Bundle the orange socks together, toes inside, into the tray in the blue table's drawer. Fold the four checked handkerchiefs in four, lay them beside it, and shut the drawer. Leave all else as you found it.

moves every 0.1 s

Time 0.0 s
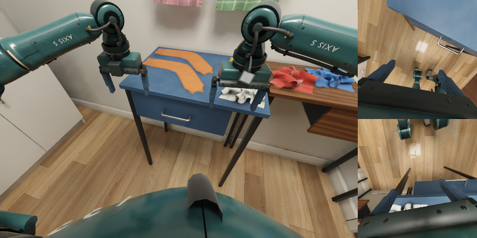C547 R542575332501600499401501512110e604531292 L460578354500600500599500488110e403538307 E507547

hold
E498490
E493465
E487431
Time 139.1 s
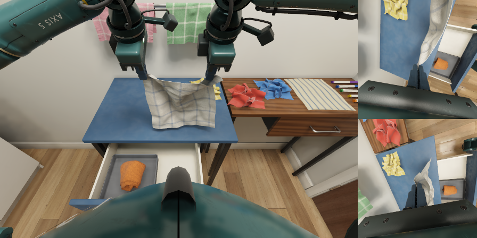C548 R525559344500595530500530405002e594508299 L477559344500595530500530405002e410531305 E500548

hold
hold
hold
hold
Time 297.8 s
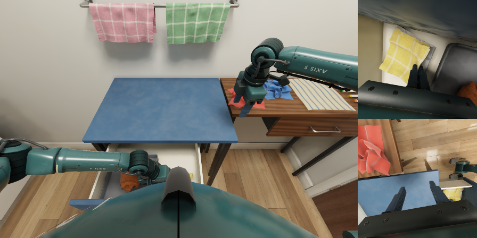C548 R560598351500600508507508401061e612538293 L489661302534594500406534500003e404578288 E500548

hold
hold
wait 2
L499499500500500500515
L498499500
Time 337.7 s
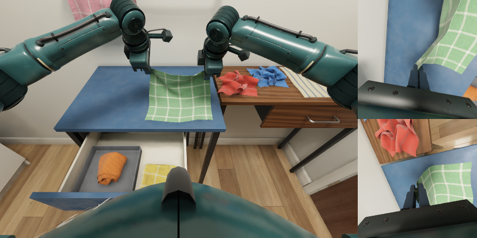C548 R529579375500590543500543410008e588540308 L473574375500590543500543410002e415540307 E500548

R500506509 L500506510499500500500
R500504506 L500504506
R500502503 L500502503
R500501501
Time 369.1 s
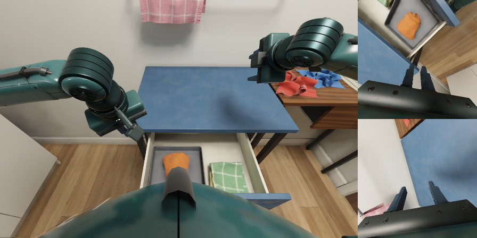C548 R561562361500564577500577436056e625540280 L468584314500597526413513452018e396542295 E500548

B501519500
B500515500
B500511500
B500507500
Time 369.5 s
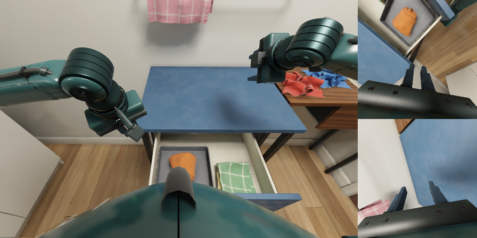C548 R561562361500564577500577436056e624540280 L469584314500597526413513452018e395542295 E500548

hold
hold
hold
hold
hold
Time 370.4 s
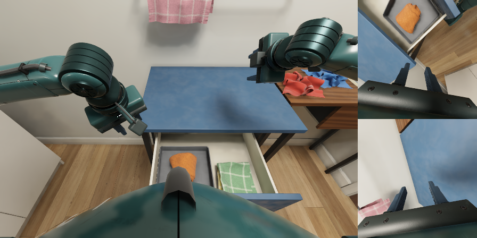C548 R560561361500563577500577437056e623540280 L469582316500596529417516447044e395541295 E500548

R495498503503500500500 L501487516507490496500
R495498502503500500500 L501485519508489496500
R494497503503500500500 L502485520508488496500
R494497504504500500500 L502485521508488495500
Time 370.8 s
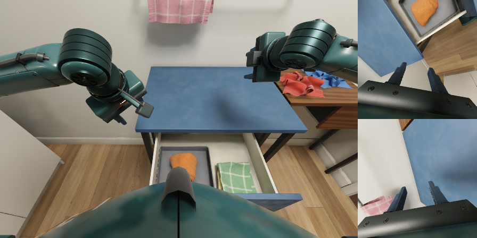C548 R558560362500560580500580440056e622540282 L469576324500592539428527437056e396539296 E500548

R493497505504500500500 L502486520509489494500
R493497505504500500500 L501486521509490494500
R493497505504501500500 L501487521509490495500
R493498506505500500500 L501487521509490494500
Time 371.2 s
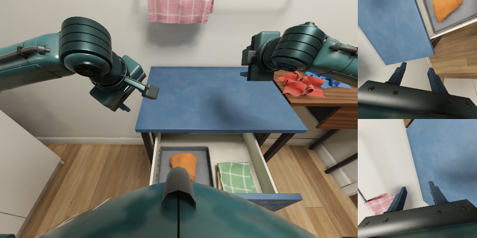C548 R555559364500555584500584445056e620541284 L470570333500586551440541431056e397538297 E500548

R493497507505500500500 L502487521510491494500
R493497507505500500500 L501488521510491494500
R493497506506500500500 L502489521510492494500
R492497506506500500500 L502490521510492494500
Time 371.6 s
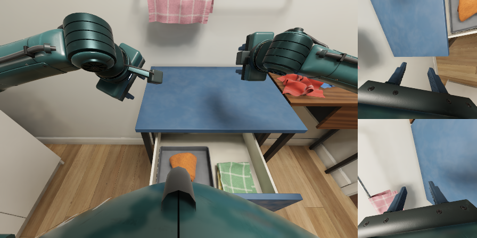C548 R552558367500548588500588452056e619542286 L470566342500578563453555431056e398538297 E500548

R492497507506500500500 L501490521511493494500
R492498508505500500500 L501490521511493493500
R492498508505500500500 L501491521511494493500
R492497508506500500500 L502492522511494494500
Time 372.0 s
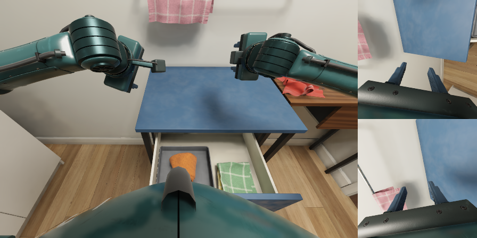C548 R548557370501541591500591459056e616543289 L471562351501567574466570437056e398540298 E500548

R492497508507500500500 L502493522511495494500
R491497509507500500500 L501493521512495493500
R491497510507500500500 L501493521512495492500
R490498511507500500500 L501493521512495493500e502505501
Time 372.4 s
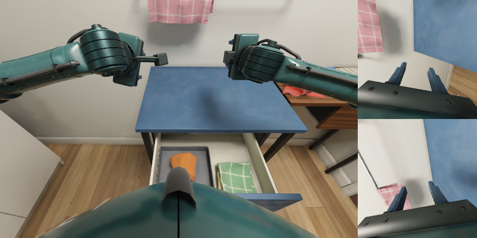C548 R545556374501532595500595468056e613546292 L471559360501554584478582448056e399543298 E500548

R490498511508500500500 L502493522513496493500e502505501
R489497512508500500500 L502493522513496492500
R490497513509500500500 L501495522513497493500
R490498513509500500500 L501495522513497493500
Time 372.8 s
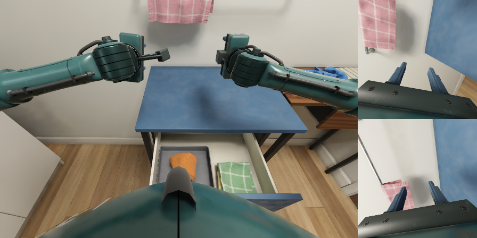C548 R541554380501520598500598480056e609548295 L472556369500537593489592463056e400545299 E500548

R490498514509500500500 L501495522514498494500
R489497514509500500500e488505508 L501495523514498494500
R489498515510500500500e489506507 L501495523514499495500
R490498515510500500500e488507507 L502495524514499496500
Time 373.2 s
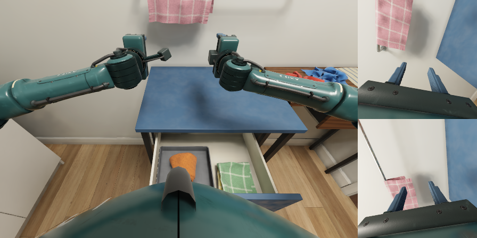C548 R536554386501506600500600494056e604551298 L473554379500517598498598483056e402551299 E500548

R492498516510500500500 L501496524514500497500
R491497516510500500500 L501496525514500498500
R492498517510500500500 L501496525514500499500
R492498518511500500500 L501496525514500500500
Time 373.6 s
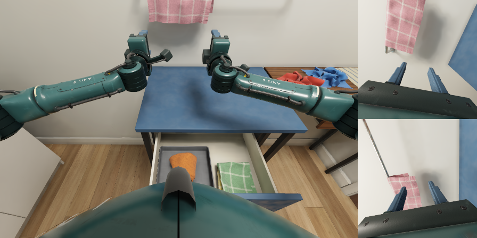C548 R533553393501492600500600508056e598555301 L473552389500497600500600503056e406555300 E500548

R493498520512500500500 L501497525514500500500e513508505
R493498521512500500500 L501497527514500500500e515507506
R493497522512500500500 L502497528515500500500e519508507
R494498521512500500500 L501498527515500500500e521510507
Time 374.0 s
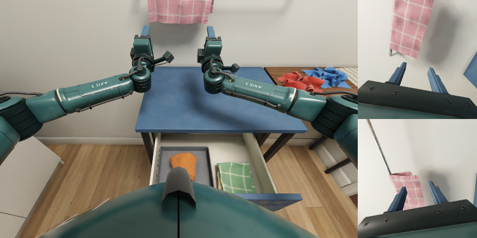C548 R530552402501474597501597526056e590559304 L474551401500476597500597524056e412559303 E500548

R494499519511499500500 L501498524513500500500e521507507
R495499517510499500500 L501498520511500500500
R497498513508500500500 L501498515508500500500
R498499508505500500500 L501500510505500500500
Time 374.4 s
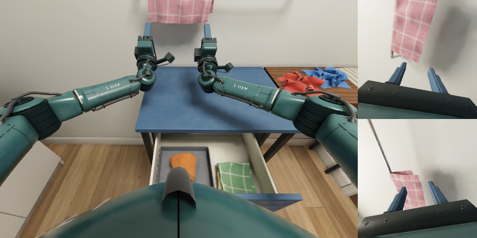C548 R528551408500462592500592538056e582561306 L474551409501462593500593538056e420561305 E500548

R499500504 L500500505
hold
hold
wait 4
R501499501
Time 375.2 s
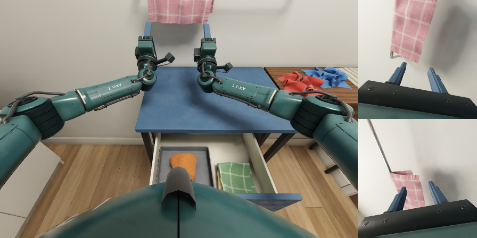C548 R528552409500461592500592539056e581561307 L474551409501461592500592539056e422561306 E500548

hold
hold
hold
R500499501501500500500 L500498502501500500500
R500497503 L500496504
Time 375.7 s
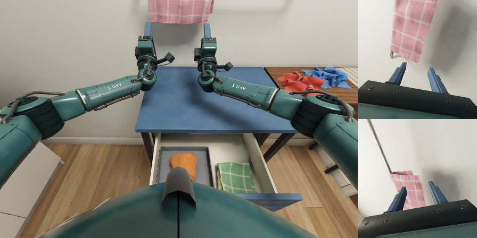C548 R528551410500461592500592539056e581561307 L474550410501461592500592539056e422561306 E500548

R500495506502500500500 L500494507502500500500
R500492508503501500500 L500492509503500500500
R500491511503501500500 L501491511503500500500
R500491513503500500500 L501490513503500500500
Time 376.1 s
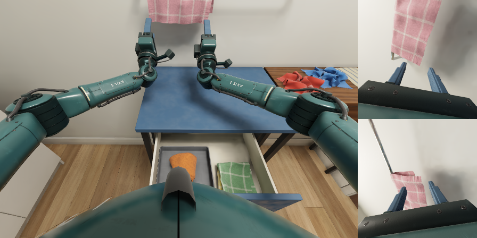C548 R528548413501458591501591542056e577560308 L474547413501458591500591542056e425560307 E500548

R501492515 L501491514
R501493516502500500500 L500493515502500500500
R500493516 L500494515
R500494516501500500500 L500494515
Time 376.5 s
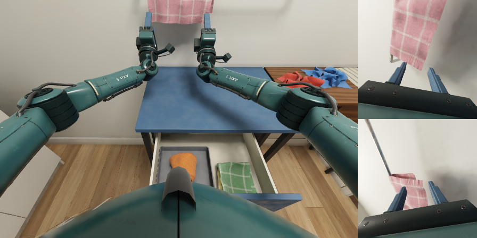C548 R528545419501455589501589545056e571558310 L474544419500455589500589545056e432558310 E500548

R500492516 L501493514
R500491515 L501492513
R500491512 L500491511
R500492510 L500492509
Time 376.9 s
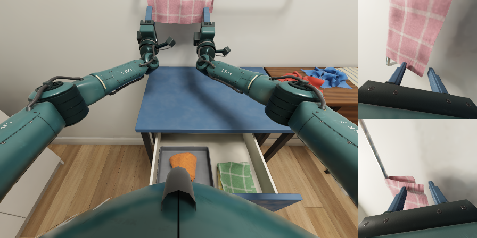C548 R528542425501454589501589546056e564555312 L475541425501455589500589545056e438555311 E500548

R500493507 L500493507
R500495504 L500495504
R500498502 L500498502
hold
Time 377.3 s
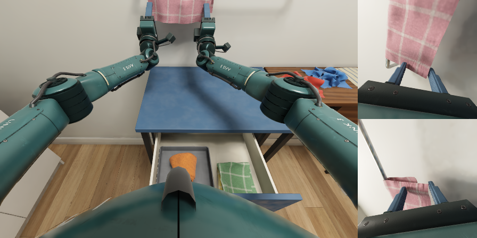C548 R528539428501454589500589546056e561553312 L475538427501455589500589545056e441553312 E500548

hold
hold
hold
hold
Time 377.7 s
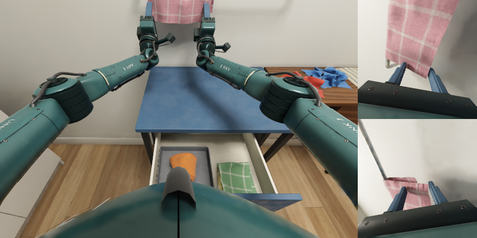C548 R528539428501454589500589546056e561553312 L475538427501455589500589545056e441553312 E500548

hold
R500500500500500500490 L500500500501500499470
R500501501500500500490
R500502501500499500490 L500502501500500500500
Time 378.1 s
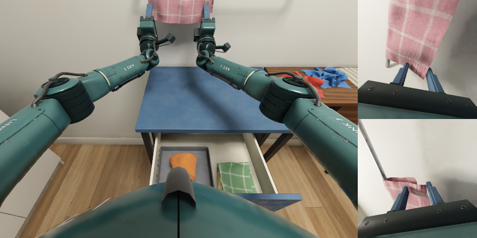C548 R528540428501454589500589546046e560553312 L474539427500454589501589546040e441553312 E500548

R499502501500499500490 L500502501
R500502501500500500490
R500502501500500500490 L501501500
hold
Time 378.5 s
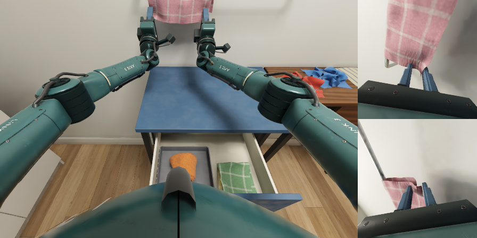C548 R529540428500454589500589546026e560553312 L475539427500454589501589546026e442553312 E500548

hold
R499500500
hold
hold
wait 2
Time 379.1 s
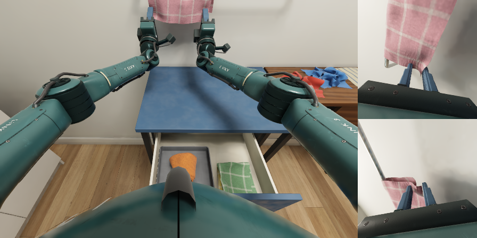C548 R528540428500454589500589546026e559553312 L475539427500454589501589546026e442553312 E500548

R500500500500500500490 L500500500500500500490
R500500500500500500490 L500500500500500500474
R500500500500500500490
R500500500500500500492
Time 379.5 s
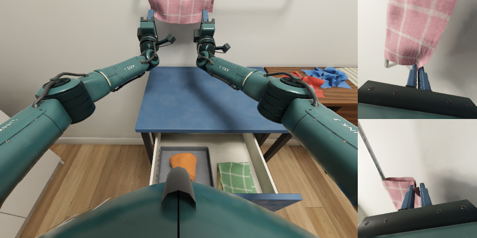C548 R528540428500454589500589546011e559553312 L475539427500454589501589546002e442553312 E500548

R500500500500500500493
R500500500500500500495
R500500500500500500495
hold
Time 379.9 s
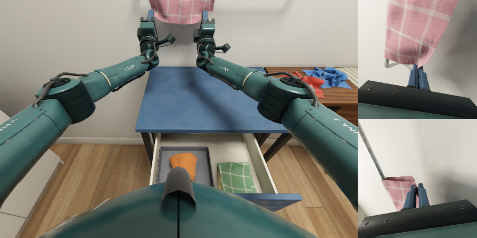C548 R528540428500454589500589546008e559553312 L475539427500454589501589546002e442553312 E500548

hold
hold
hold
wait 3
R500501497499500500500 L500501497499500500500
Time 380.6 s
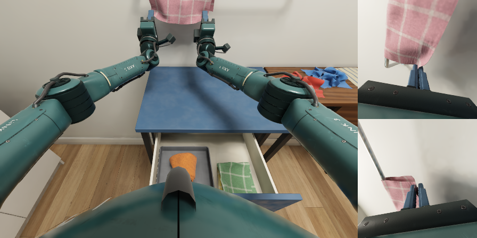C548 R528540428500455589500589545008e559553312 L475539427500454589501589546002e442553312 E500548

R500501492497500500500 L500501492497500500500
R502501486494501500500 L499501486495500500500
R502500480492501500500e537502496 L500500482493500500500
R501500476490500500500e538499494 L500501477490500501500e466501495
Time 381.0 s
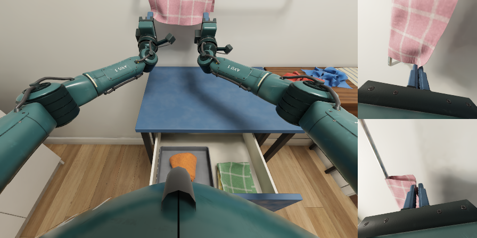C548 R529541421501463593500593537007e571555311 L475540421500462593501593538002e432555310 E500548

R500499473489500500500 L500501474488500501500e466498493
R500498473488500500500 L500500474488500500500e471496493
R500498473488500500500 L501498475488500500500e475493493
R500498474487500500500 L501498475487500500500
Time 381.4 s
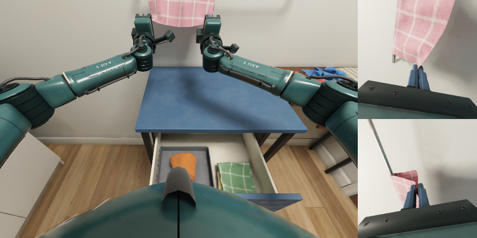C548 R529540410501480598500598520007e584553308 L474540410500480598500598520002e419554307 E500548

R500498475487500500500 L500498476487500500500
R500497476487500500500 L499498477487501500500
R500498477487500500500 L500498477487501500500
R500498476487500500500 L500498476487500500500
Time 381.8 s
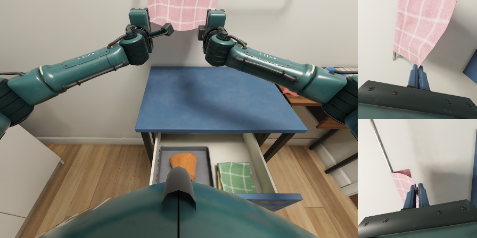C548 R529539400501499600500600501007e591549306 L474539400501498600500600502002e412549305 E500548

R500499476487500500500 L500499476487500500500
R501499477487500500500e510485497 L500499477487500500500
R501499477487500500500 L499499477487500500500
R501499477487500500500 L500499477487500500500e494485498
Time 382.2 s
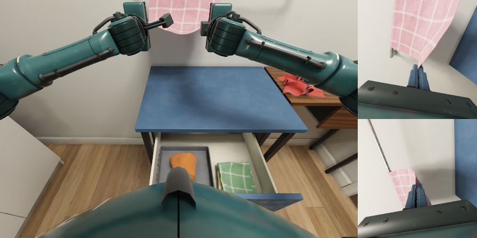C548 R529538390501517598500598483002e595543305 L474538390501517599500599483002e408545304 E500548

R500499477487500500500 L500499477487500500500
R500499477488500500500 L500499477487500501500
R500500477487500500500 L500500477487500501500
R501500476487500500500 L500499476487500500500
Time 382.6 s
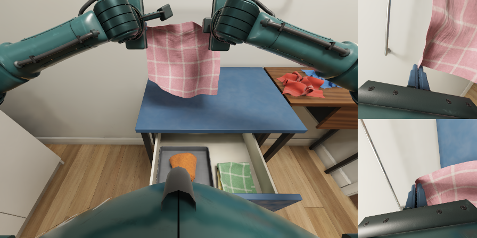C548 R529539380501535594500594465002e597539304 L474539380500535594499594465002e407540303 E500548

R501499475487500500500 L500500475487500500500
R501500475487500500500 L500500475487500500500
R501500475487500500500 L499500475487500500500
R501500475487500500500 L499501474487500500500
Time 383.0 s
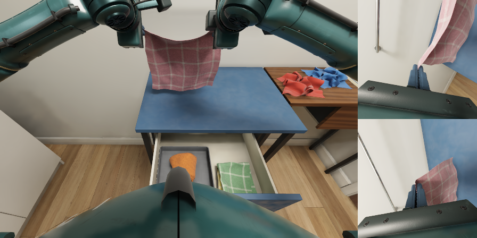C548 R529539369500552586500586448002e597535304 L474539370500552586500586448002e406536303 E500548

R500501474487500500500 L500500474487500500500
R500501473487500500500 L500501473487500500500
R501501472487500500500 L500501472487500500500
R501501472487500500500e499491500 L500502472487500500500e501489499
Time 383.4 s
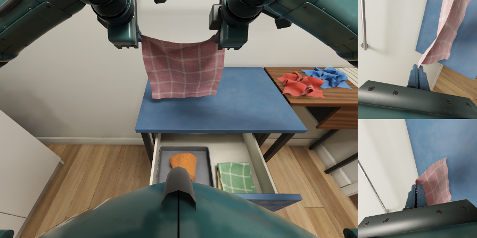C548 R530539358500567574500574433002e597533304 L474539358501566575500575434002e406533303 E500548

R500502471487500500500e500486498 L500502471486500500500e499484498
R500502471487500500500e502482496 L499503471486500500500e498483497
R501502471487501500500e503481495 L499502471487500500500e498481496
R501502474489501500500e504481495 L500503474489500500500e497481494
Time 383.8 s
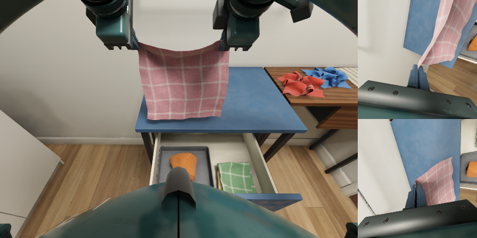C548 R530539345500579561499561421002e598526302 L474539346500579561500561421002e406526302 E500548

R500502478490500500500e504483494 L500502478490500500500e497482494
R500502484493500500500e503487495 L500502484492500500500e498486495
R500502489495500500500e502491496 L500501489495500500500e498490496
R500501494497500500500 L500500494
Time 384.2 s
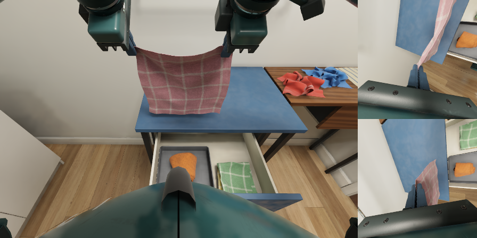C548 R530540339500584554499554416002e599520300 L474540340500584554500554416002e404520300 E500548

L500500498499500500500
hold
hold
hold
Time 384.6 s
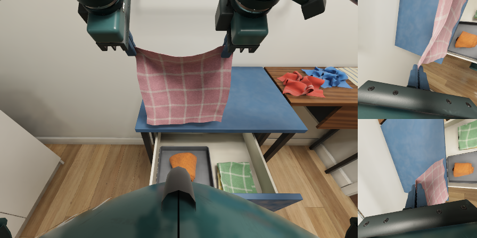C548 R530540339500585553499553415002e599519300 L474540339500585553500553415002e404519299 E500548

hold
hold
hold
hold
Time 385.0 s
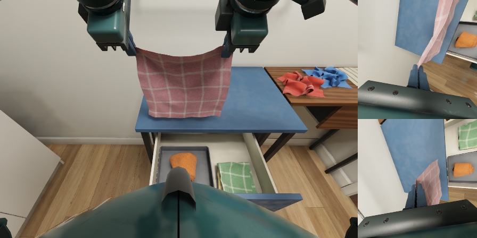C548 R530540339500585553499553415002e599519300 L474540339500585553500553415002e404519299 E500548

hold
hold
hold
hold
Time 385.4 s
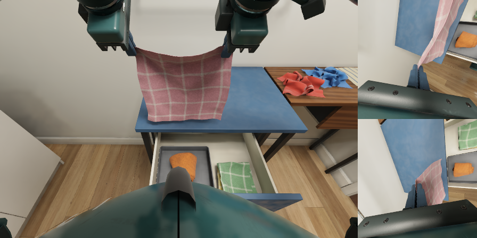C548 R530540339500585553499553415002e599519300 L474540339500585553500553415002e404519299 E500548

hold
hold
hold
hold
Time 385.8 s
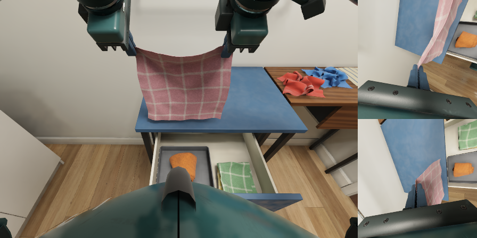C548 R530540339500585553499553415002e599519300 L474540339500585553500553415002e404519299 E500548

hold
hold
hold
R502502501e503498498 L501502501
